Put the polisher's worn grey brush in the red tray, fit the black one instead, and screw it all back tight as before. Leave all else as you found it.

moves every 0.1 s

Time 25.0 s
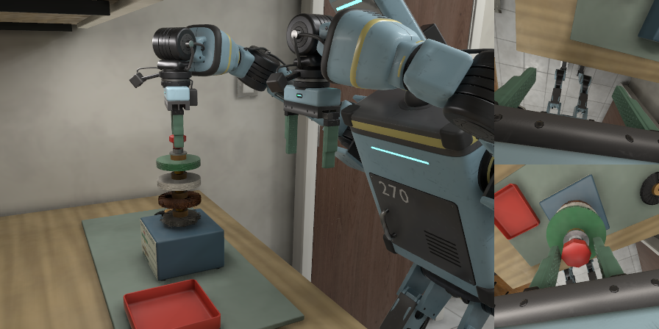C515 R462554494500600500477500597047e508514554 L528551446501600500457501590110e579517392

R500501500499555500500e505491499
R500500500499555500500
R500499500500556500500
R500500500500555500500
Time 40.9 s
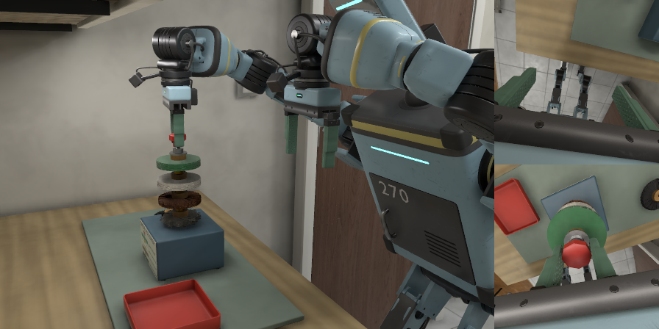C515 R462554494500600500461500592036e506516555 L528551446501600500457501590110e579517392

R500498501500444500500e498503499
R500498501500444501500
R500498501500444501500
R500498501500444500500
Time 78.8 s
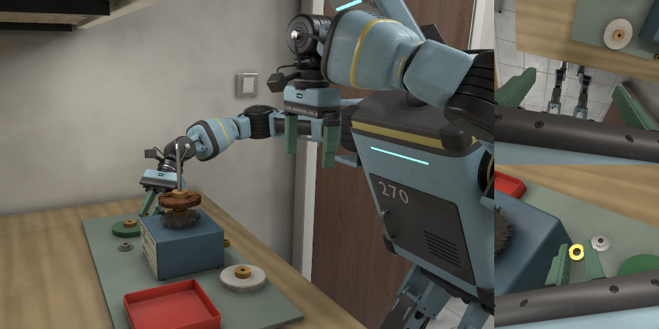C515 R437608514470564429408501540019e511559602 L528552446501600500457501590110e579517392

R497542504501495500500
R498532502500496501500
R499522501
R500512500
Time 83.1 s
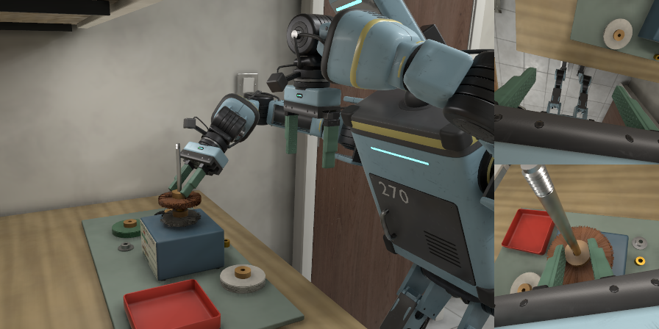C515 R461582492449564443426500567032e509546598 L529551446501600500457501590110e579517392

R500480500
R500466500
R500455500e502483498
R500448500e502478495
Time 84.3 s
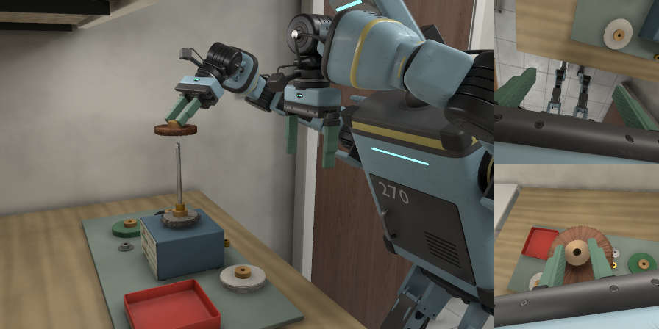C515 R458543504448564444426500567032e514535601 L529551446501600500457500590110e579517392

R489533537
R490541532e516521525
R492546527e517519523
R494548523
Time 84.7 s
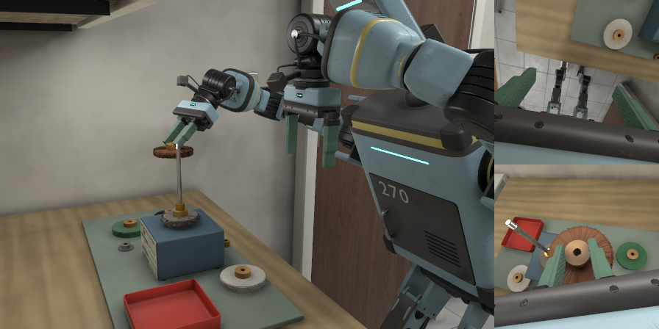C515 R454562519448564443426500567032e521545612 L529552446501600500457500590110e579517392

R494551519
R495551516
R496552514
R496551512
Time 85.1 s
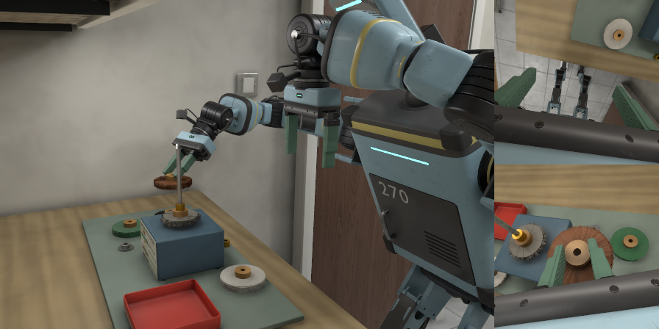C515 R452584526448564443426500567032e526552618 L528551446501600500457500590110e579517392

R497553510
R497553508
R498553507
R498548506e496505497
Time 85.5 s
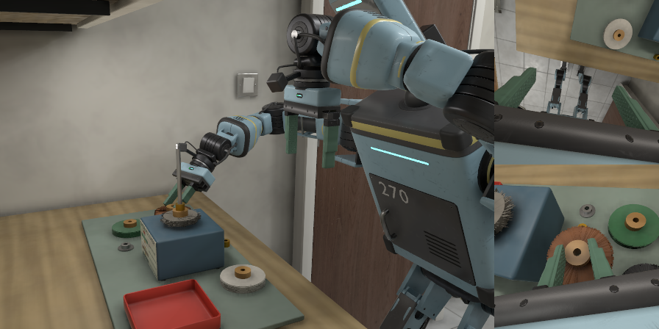C515 R451607529449564443426500567032e527557619 L528551446501600500457501590110e579517392

R499543503
R500530501
R501521501
R500510501
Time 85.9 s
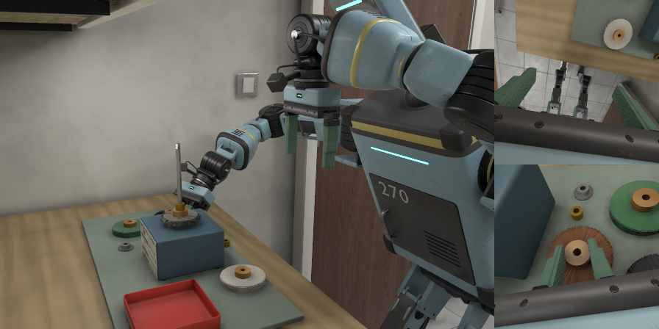C515 R450619530448564443426500567032e525559617 L528551446501600500457501590110e579517392

hold
hold
hold
R500500500500500500500
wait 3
R500500500500500500518
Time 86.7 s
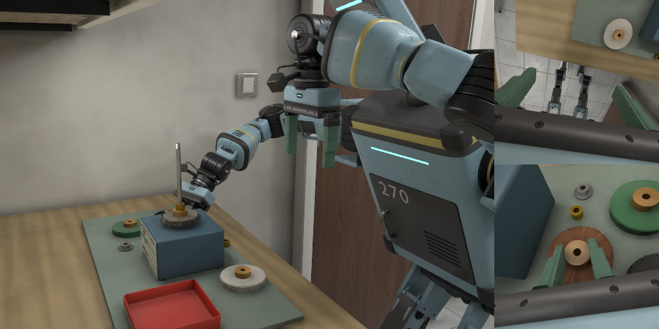C515 R450619530448564443426500567032e525559617 L529551446501600500457501590110e579517392

hold
hold
hold
R499498500
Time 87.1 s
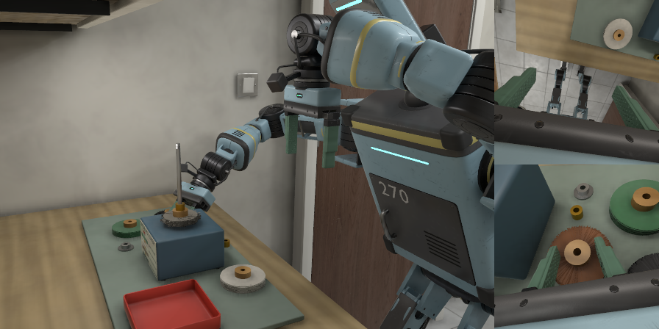C515 R450619530448564443426500567050e525559617 L529551446501600500457501590110e579517392

R500491500501500500500
R501481499501500500495
R505469497
R509460492500500500491
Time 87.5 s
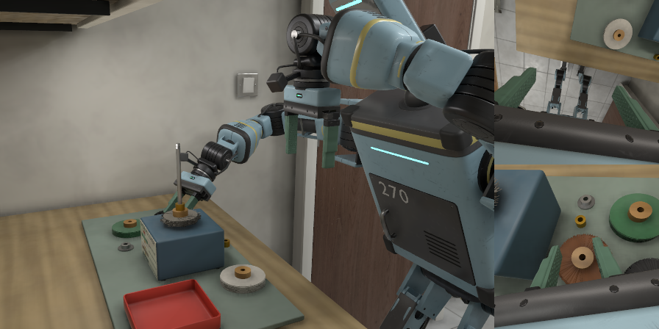C515 R451611529448564443426500567045e526558619 L528551446501600500457501590110e579517392

R514458485
R517460478
R518465472
R518469466
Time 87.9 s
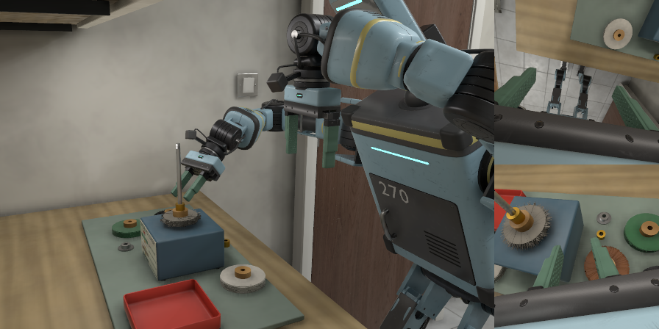C515 R459593519448564444426500567040e525555618 L529551446501600500457501590110e579517392

R518474461e480487482
R516479459500500500497e477485476
R511487458
R505497461
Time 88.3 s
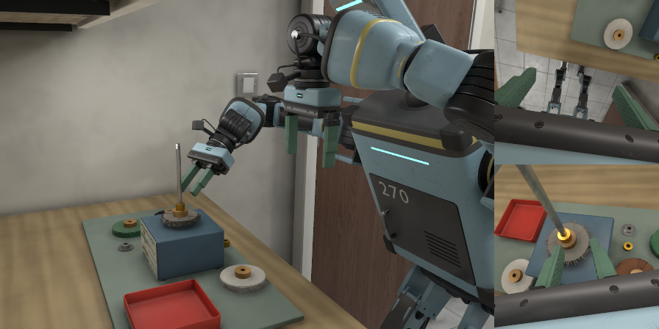C515 R465585501448564444426499567037e516550608 L529551446501600500457501590110e579517392

R498506471
R493510481499500500500
R491512488
R492510491
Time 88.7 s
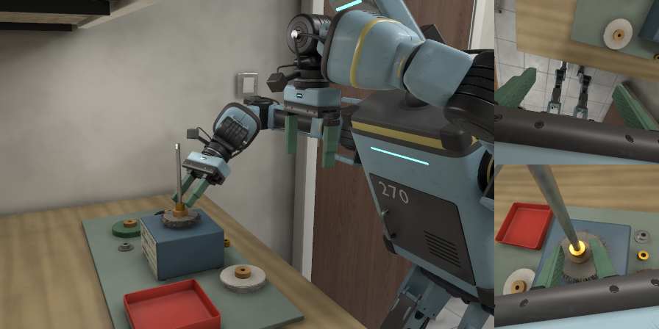C515 R462589493448564443426500568037e509550599 L529551446501600500457501590110e579517392

R495506495
hold
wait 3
R500500500500500500472
hold
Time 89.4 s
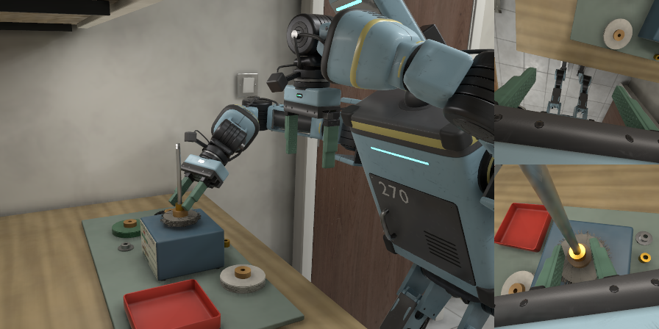C515 R461590492448564443426500568037e509551598 L529551446501600500457501590110e579517392

hold
hold
hold
hold
hold
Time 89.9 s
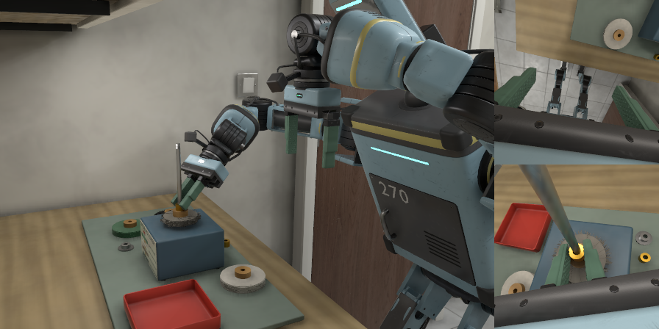C515 R461590493448564443426500568020e509551598 L529551446501600500457501590110e579517392

hold
R500499500
R500491500
R500481500
R500469500e501485499
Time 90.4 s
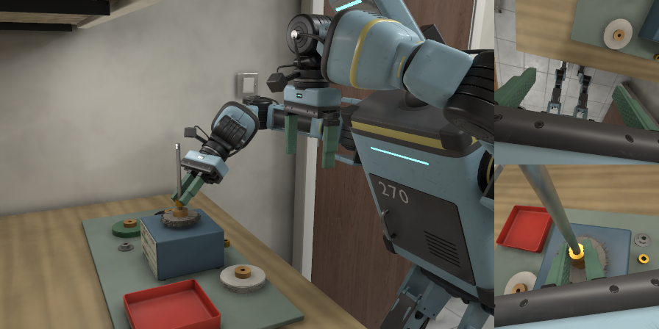C515 R461586493448564443426500568019e509549598 L528551446501600500457501590110e579517392

R500461500e501483499
R500456500e502482497
R500455500e502481497
R500454500
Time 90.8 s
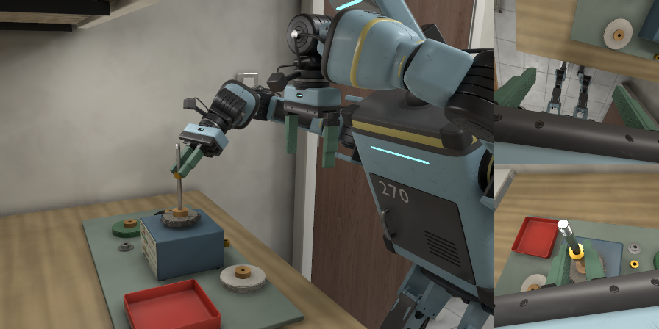C515 R461571493448564443426500568019e510542597 L529551446501600500457501590110e579517392

R500455499
R500460500
R501467502
R503475508
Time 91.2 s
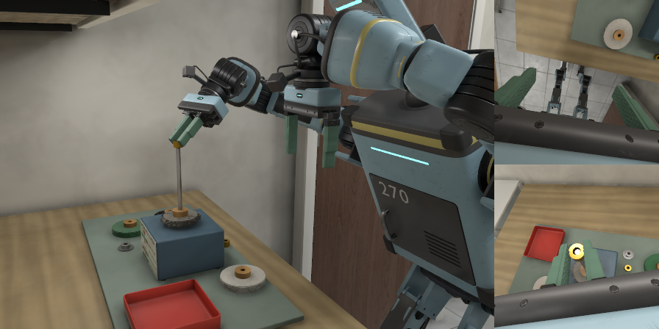C515 R461553493448564444426500568019e510536595 L529551446501600500457501590110e579517392

R506485516
R509500527
R511515535
R512529535
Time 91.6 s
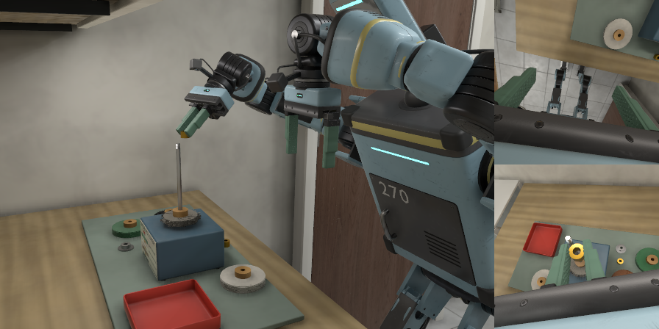C515 R464549501448564444426500568019e515539604 L529551446501600500457500590110e579517392

R511538531
R509544527e523521528
R508546524e523519525
R507547521
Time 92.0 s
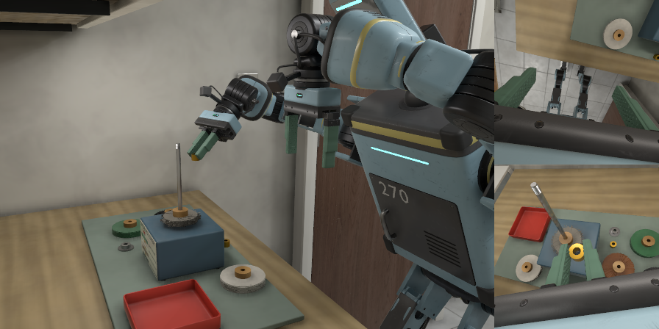C515 R469566514448564443426500568019e525548617 L528551446501600500457500590110e579517392

R506549518
R506550516
R506550515
R505550513
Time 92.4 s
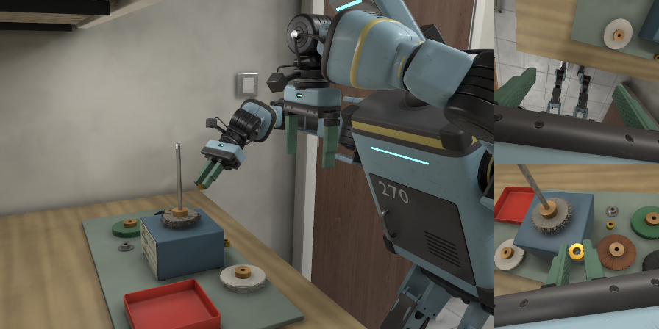C515 R472587522448564443426500568019e533555623 L528551446501600500457500590110e579517392

R504551512
R503552510
R503551508501500500500
R503545506
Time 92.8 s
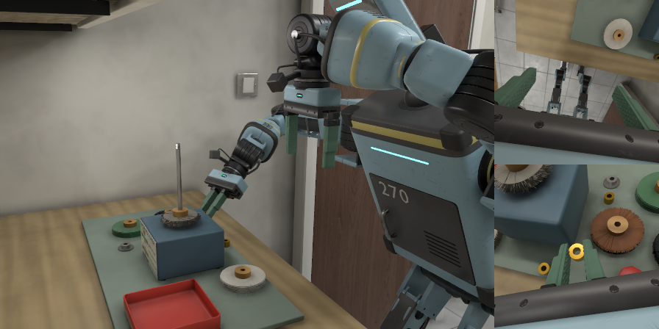C515 R473611527448564443426500567019e535559625 L529551446501600500457500590110e579517392

R502537504
R500526501
R500516500
R500507500
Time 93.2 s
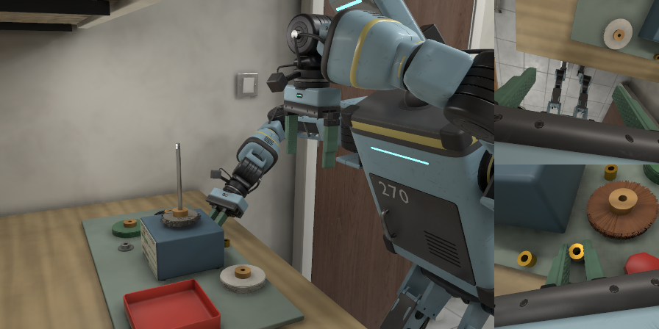C515 R474623528448564443426500568019e533560624 L528551446501600500457501590110e579517392

hold
hold
hold
R500502500
R500501500501500499519
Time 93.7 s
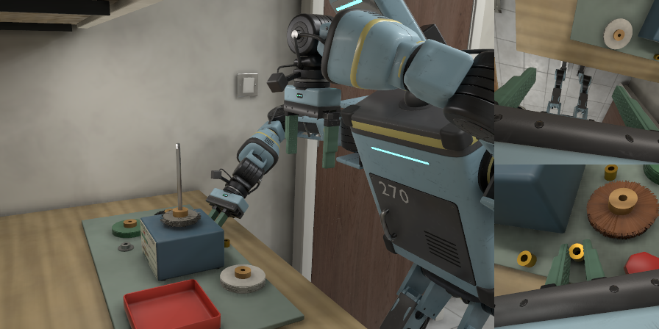C515 R474623528448564443426500568019e533560624 L529551446501600500457501590110e579517392

hold
R499499500500500500500
hold
R500498500
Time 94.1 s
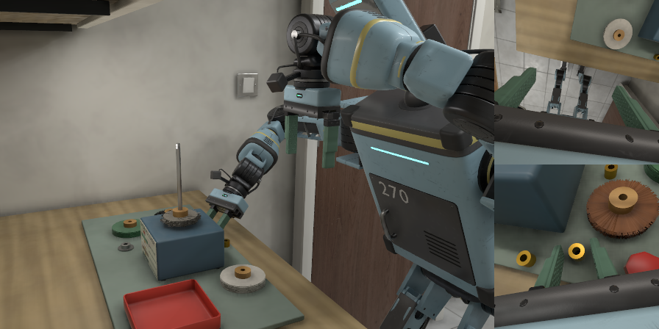C515 R474623528448564443426500568038e533561624 L529551446501600500457501590110e579517392

R500489500
R501478499500500500506
R501465493
R501456486500500500505
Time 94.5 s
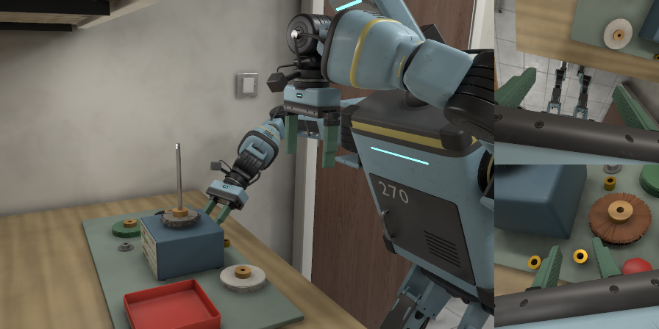C515 R474617527448564444426500568044e535559625 L528551446501600500457501590110e579517392

R500454477
R497456470e477488485
R492460464e468482476
R488465460e466481471
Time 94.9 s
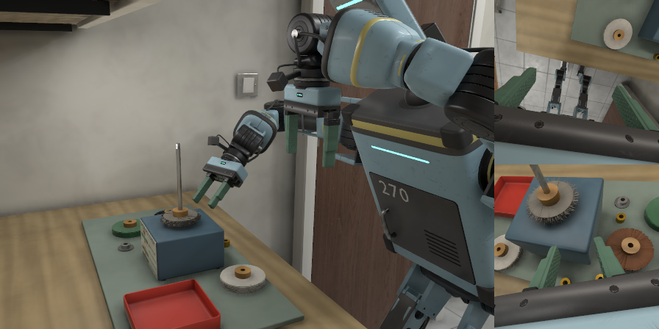C515 R472595515448564443426500567049e526554618 L529551446501600500457501590110e579516392

R485476457
R482484457
R483499466
R485509476
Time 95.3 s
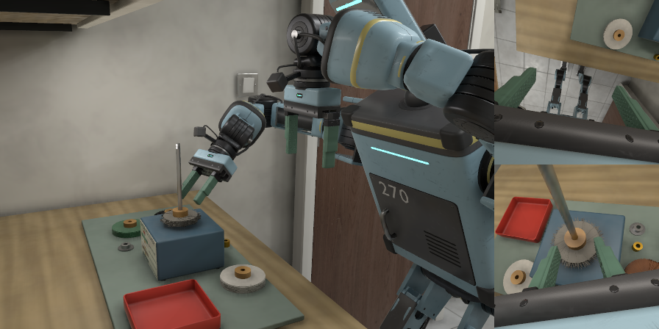C515 R466589497449565444426500567049e512549603 L528551446501600500457501590110e579517392

R487513485
R490512490
R494507495
hold
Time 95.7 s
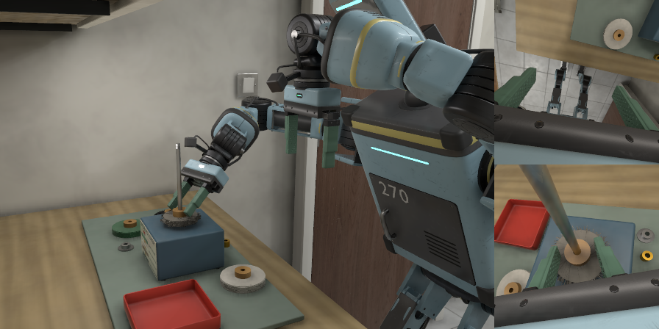C515 R461594492448565444426500567049e508551598 L528551446501600500457501590110e579517392

hold
hold
R500500500
R500500500500500500474
hold
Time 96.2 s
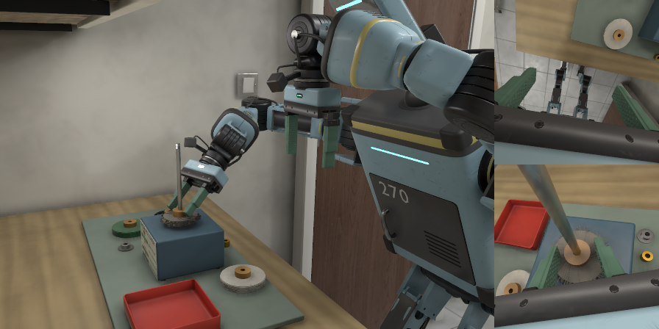C515 R461594493448564444426500567049e508551598 L529551446501600500457501590110e579517392

R500500500
hold
R500498500
R500490500
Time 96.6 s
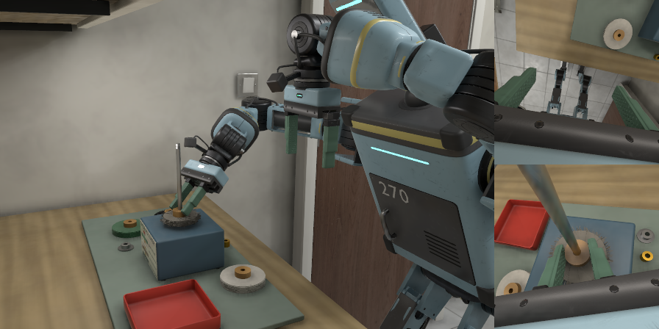C515 R461593493448565444426500567032e508551598 L529551446501600500457501590110e579517392

R500478500e502488502
R500464500
R500453500
R500449500
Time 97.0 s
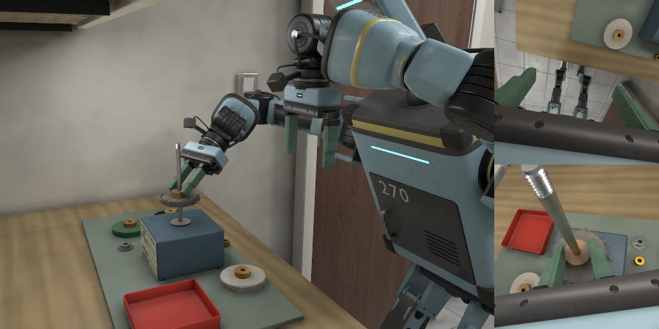C515 R461579493448564444426500568032e509545598 L529551446501600500457501590110e579516392

R500447500e503479498
R500447500499500500500e503478496
R500447500
R500452500
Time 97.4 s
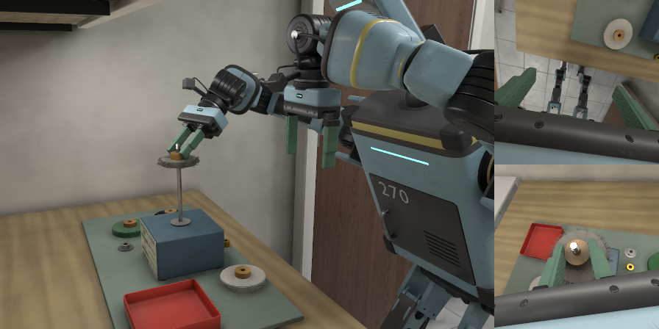C515 R461557493448564443426500567032e510536596 L529551446501600500457501590110e579517392

R500459498
R500470492
R501479483
R503492469e492486474
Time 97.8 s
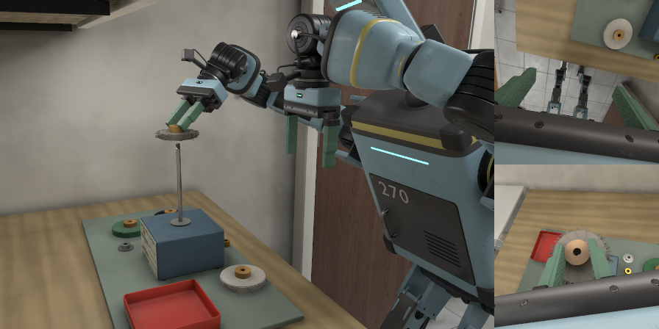C515 R461543489448564443426500567032e509531591 L529551446501600500457501590110e579517392

R504504458e490487467
R503516455
R503526457
R503531460
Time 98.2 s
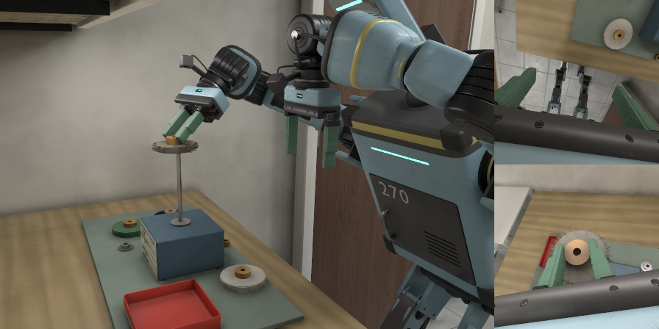C515 R463548471448564444426500568032e504528576 L529552446501600500457501590110e579517392

R503535463
R503538466
R503539467e492511471
R503542469e493512470
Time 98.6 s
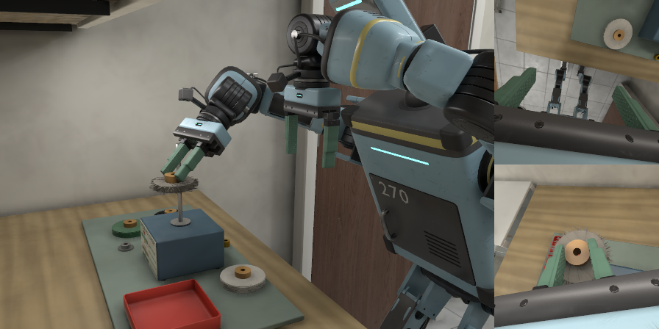C515 R464562457448564443426500568032e500532563 L529551446501600500457501590110e579517392

R502542471e493517472
R502543474e494519474
R502544476
R502547477
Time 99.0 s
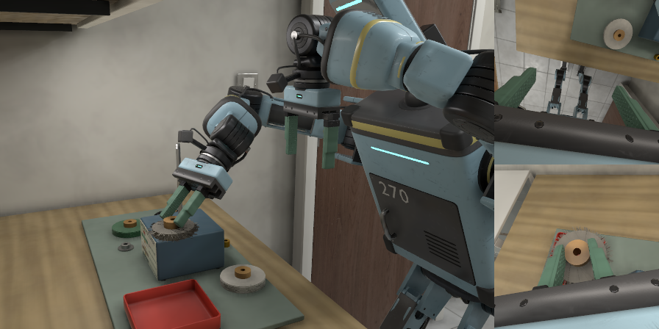C515 R465581445448564443426500568032e497540551 L528552446501600500457501590110e579517392

R502544478
R502546482e499525478
R501544486e500523482
R501535491
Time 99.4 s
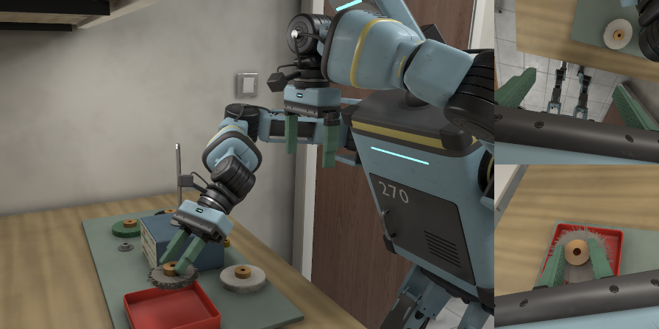C515 R465603436448564443426500567032e497551542 L528551446501600500457501590110e579517392

R501525496
R500511498
hold
R500499500
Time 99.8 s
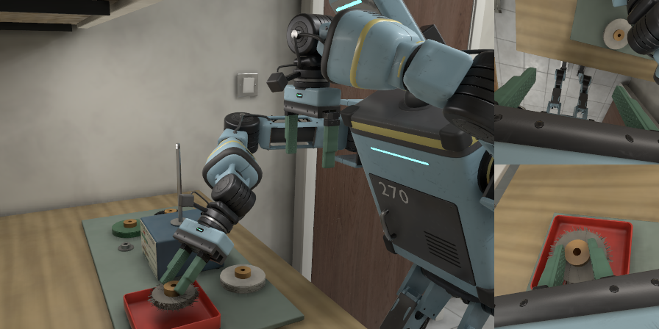C515 R465610434448564443426500568032e497556540 L529551446501600500457501590110e579517392

hold
hold
R496502499
R493506498
R495514498
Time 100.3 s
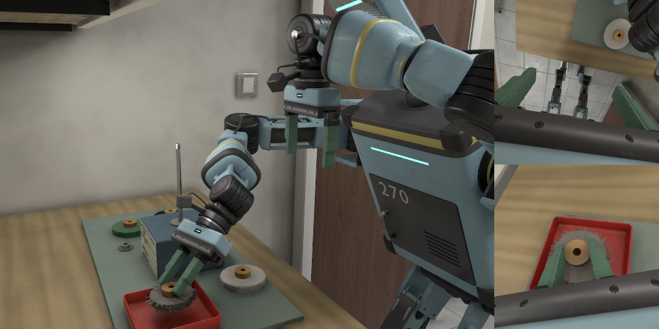C515 R464611434448564443426500567032e497557540 L529551446501600500457501590110e579517392

R498520500
R501519500
R501513500
R500506500
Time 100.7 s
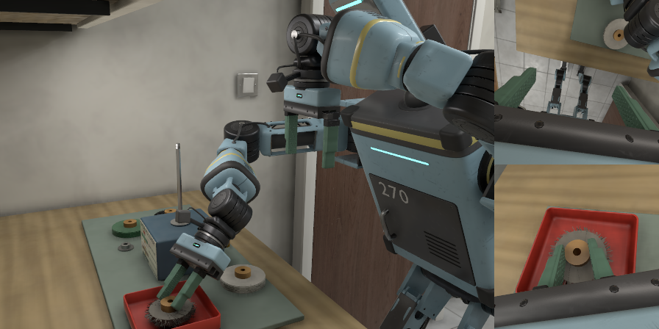C515 R464617434448564443426500567032e497562539 L528551446501600500457501590110e579517392

hold
hold
hold
R500500500500500500518
hold
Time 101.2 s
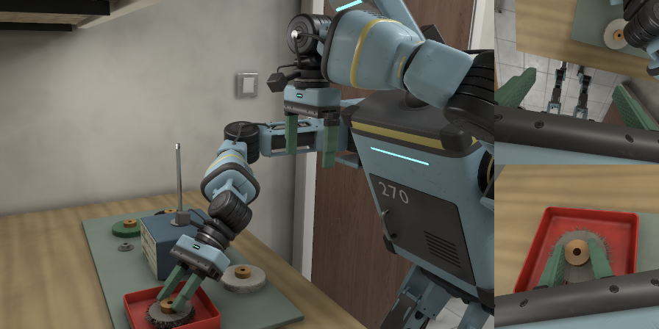C515 R464618434448564443426500567032e497562539 L529551446501600500457501590110e579517392

hold
hold
R500495500e500493499
R500485500
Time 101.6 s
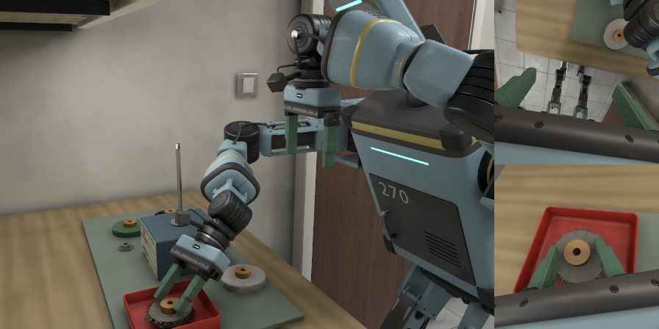C515 R463618434448564443426500568050e497561539 L528551446501600500457501590110e579517392

R501475502
R503470506
R506468516
R510471531e497479533
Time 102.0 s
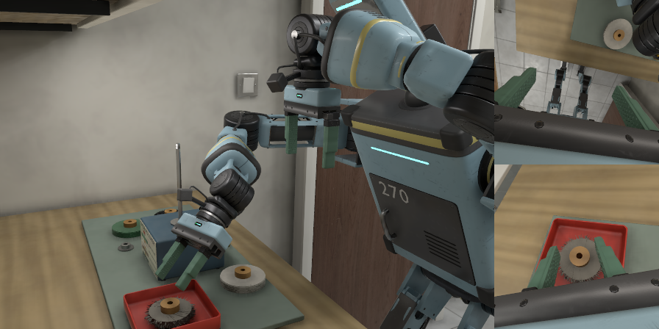C515 R465606437448564443426500567050e497554543 L529551446501600500457500590110e579517392

R512477542e498481543
R512483548e501486548
R511488551e504491551
R509490552e507495553
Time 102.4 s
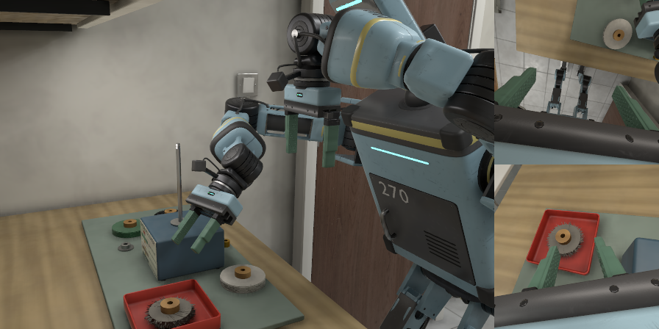C515 R470598454448564443426500567050e497547564 L529551446501600500457500590110e579517392

R508496553e511498553
R505495553e515498553
R503495553e519499553
R503503555e523505554
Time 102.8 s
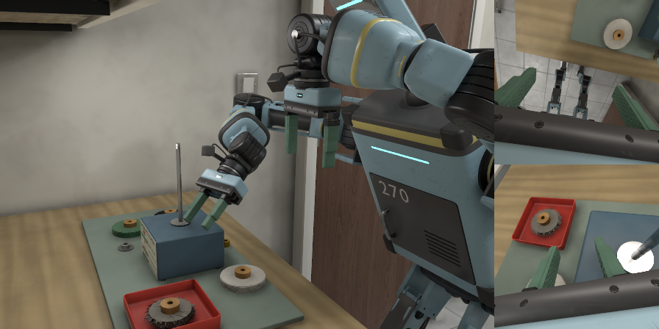C515 R473596480448564443426500568050e503547587 L529552446501600500457501590110e579517392

R499496553
R496498554501500500500
R494501554
R492501553
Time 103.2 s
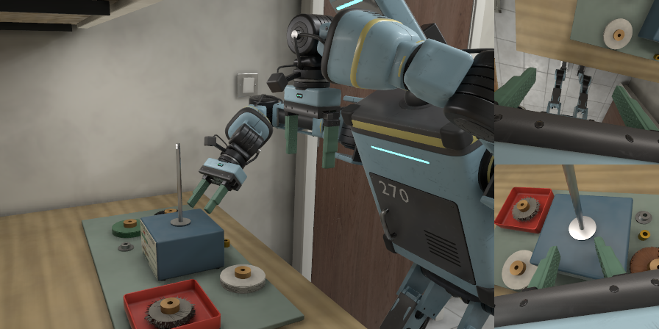C515 R472594500448564443426500567050e516550609 L529552446501600500457500590110e579517392

R490502553
R487502552
R484502551
R481503550
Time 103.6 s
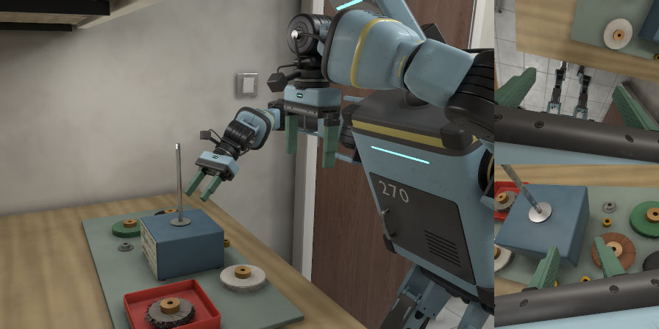C515 R467595525448564443426500567050e533556623 L529551446501600500457500590110e579517392

R478505549
R476506547
R473508545e512506505
R470511543e505505501
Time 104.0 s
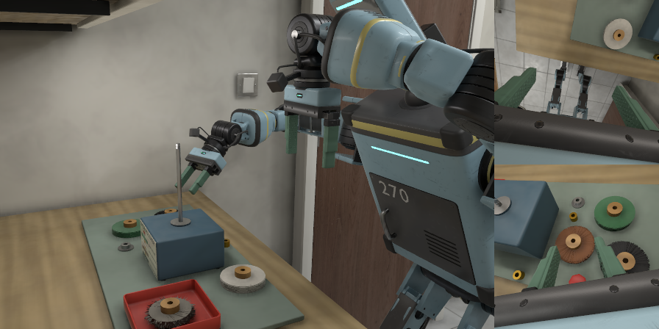C515 R456598546448564443426500568050e541558628 L529551446501600500457500590110e579517392

R470517537e498502498
R472522530e492499496
R480526520501500500500
R489526510
